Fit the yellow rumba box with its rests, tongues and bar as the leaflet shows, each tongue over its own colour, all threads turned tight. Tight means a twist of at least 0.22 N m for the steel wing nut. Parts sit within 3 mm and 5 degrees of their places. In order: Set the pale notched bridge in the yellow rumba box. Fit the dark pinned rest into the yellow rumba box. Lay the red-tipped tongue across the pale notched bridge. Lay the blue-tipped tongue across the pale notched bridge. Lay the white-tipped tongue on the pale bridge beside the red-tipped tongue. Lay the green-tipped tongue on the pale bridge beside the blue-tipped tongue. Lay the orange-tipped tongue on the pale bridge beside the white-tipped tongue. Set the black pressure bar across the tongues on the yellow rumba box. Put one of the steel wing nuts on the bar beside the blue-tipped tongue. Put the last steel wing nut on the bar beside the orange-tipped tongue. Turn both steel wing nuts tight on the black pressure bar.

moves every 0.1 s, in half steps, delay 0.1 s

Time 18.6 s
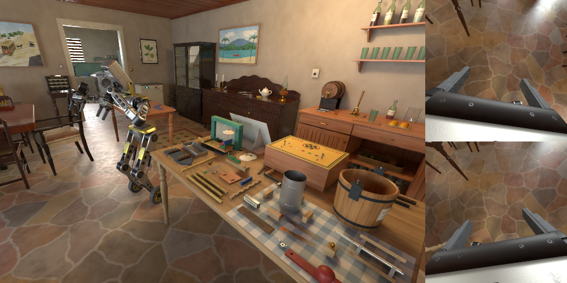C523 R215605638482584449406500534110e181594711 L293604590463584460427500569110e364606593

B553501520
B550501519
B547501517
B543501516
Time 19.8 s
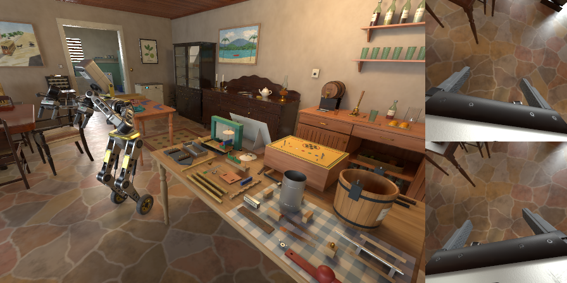C523 R202605586488584447402500522110e160594654 L285604548468584456420500559110e355606559

hold
B502500501
B503500503
B508500506
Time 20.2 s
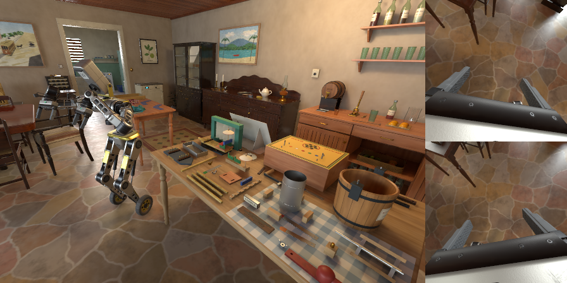C523 R202604584488584447402500521110e159594652 L285604547468584456419500559110e355606558

B513500510
B517500515
B522501519
B526501522
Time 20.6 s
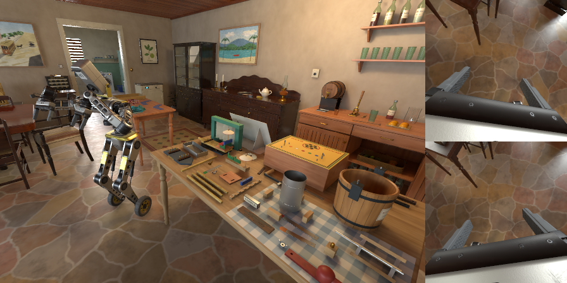C523 R203605574491584446401500517110e157594640 L287604540470584454417500555110e356606555

B530501525
B534501528
B538501532
R502502498 B542501536
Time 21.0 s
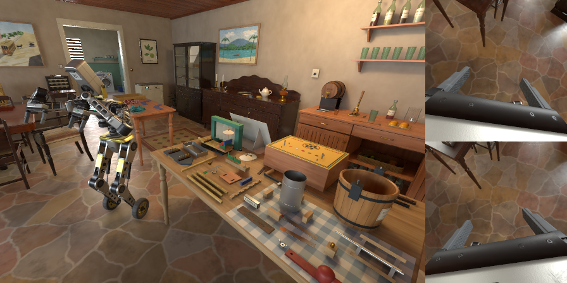C523 R205605554495584446400500509110e154594615 L292604527474584452412500548110e360606548

B546501539
B549502541
B552502544
L502500500 B555503547
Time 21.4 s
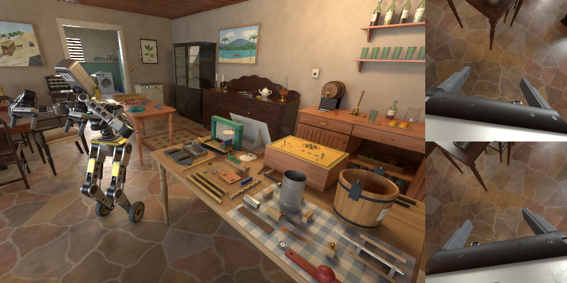C523 R212605524502584446400500496110e153594579 L301604509480584449407500537110e366606538

B559503550
B562503552
B564503555
B566503556
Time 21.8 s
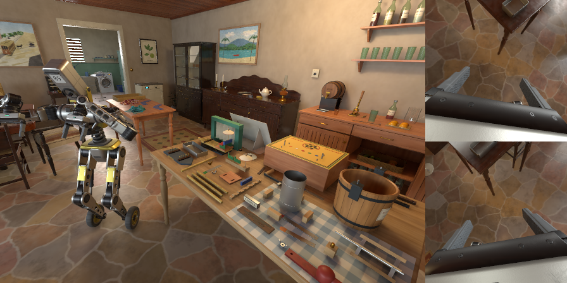C523 R225605489511584447402500480110e159594534 L316604488488584447402500522110e376606527

B568504558
B570504559
B571504561
B572504562
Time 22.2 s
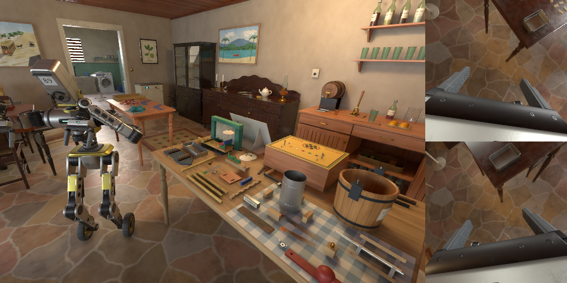C523 R248605452520584450407500463110e174594484 L337604468498584445400500504110e389606517

B573504563
B575504563
R502500500 B575505563
B575505564
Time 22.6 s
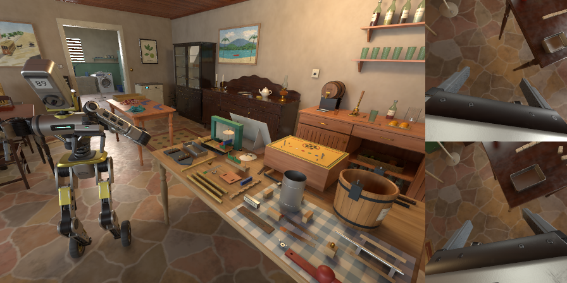C523 R278605418529584455416500446110e200594435 L363604450509584446401500485110e404606508

B575504564
B575504564
B574504563
B573504562
